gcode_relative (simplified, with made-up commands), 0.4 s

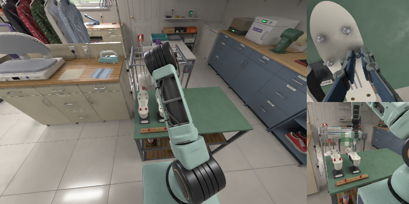R 615 -33 174, 0 0 -100, -5 -100 0, 13. Base. Camera -1 128 783, 67 -6 -74, -9 -100 0

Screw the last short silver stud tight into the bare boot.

G91 G1 X0.0 Y0.0 Z0.0 A0.0 B0.0 C0.0 S23.6
